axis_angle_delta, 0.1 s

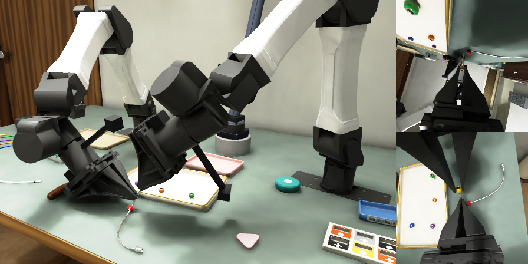R 388 20 32, -22 63 -75, 95 30 -3, 2. L 380 50 58, 24 -78 -57, 93 35 -8, 11. Camera 739 446 319, -76 -58 -29, -61 79 0

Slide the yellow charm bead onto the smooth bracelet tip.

right position: -0.1 0.3 0.5; rotation: 0.71 0.66 -0.23 2.1; gripper: 0.0
left position: 0.0 0.0 0.0; gripper: 1.1
